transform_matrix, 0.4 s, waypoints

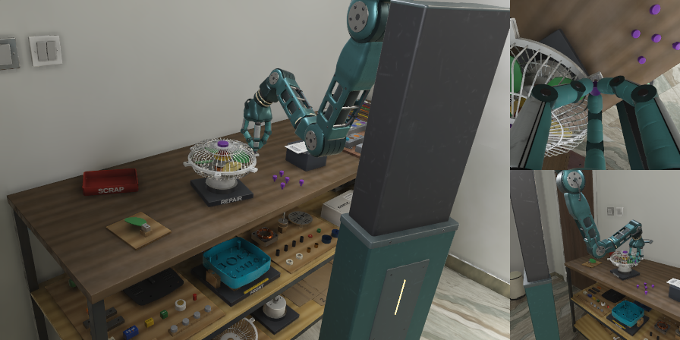R 497 69 975, 0 0 -100, -79 -62 0, 8, tips 0 -12 152, 11 6 152, -11 6 152. Base. Camera -706 627 1530, 81 -38 -44, -39 -92 7
matrix: 0.616 -0.788 0.004 0.497 -0.788 -0.616 0.001 0.069 0.001 -0.004 -1.000 0.975; gripper: 0.008; thumb: 0.000 -0.012 0.152; index: 0.011 0.006 0.152; middle: -0.011 0.006 0.152
base: 0.000 0.000 0.000

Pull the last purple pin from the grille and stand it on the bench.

matrix: 0.650 -0.760 0.007 0.497 -0.760 -0.650 -0.033 0.068 0.030 0.016 -0.999 0.984; gripper: 0.012; thumb: 0.000 0.009 0.140; index: -0.014 -0.007 0.133; middle: 0.015 -0.009 0.133
